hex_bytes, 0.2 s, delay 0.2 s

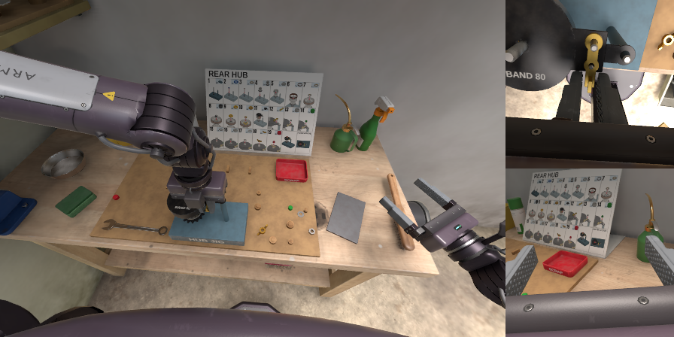R 358 409 258, -44 0 90, 90 0 44, 110. L -113 445 240, 0 100 0, 100 0 -8, 14. Base. Camera 623, 0 78 63, 100 0 0

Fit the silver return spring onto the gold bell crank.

8008008008008008000007F78027AD800800800D1E800800800
